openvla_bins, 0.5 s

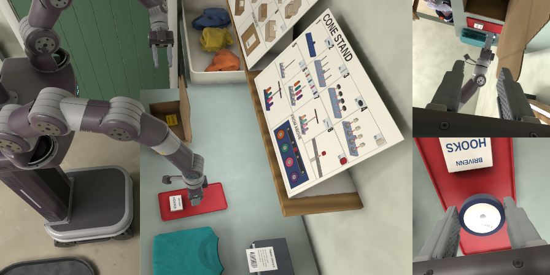R -45 208 1084, -2 54 84, -21 -82 53, 55. L -166 -287 1161, 11 99 -5, 97 -9 21, 43. Base. Camera 1075, 7 -55 -83

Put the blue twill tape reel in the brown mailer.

120 111 127 129 130 127 141 128 128 128 128 128 128 115 128 128 128
